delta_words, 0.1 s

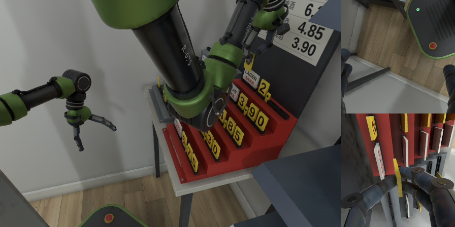R 252 241 594, -12 99 12, -96 -9 -27, 0, tips 0 -9 144, 12 8 147, -12 8 146. L -290 577 565, 44 89 -13, -82 35 -46, 126, tips 0 75 145, 12 -74 147, -12 -74 147. Base. Camera 549, 1 62 78, 100 -1 0

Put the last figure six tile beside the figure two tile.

R right 34 up 10 near 59 tipaway 0t500514494i500489495m500490496 L tipaway 0 B500500500
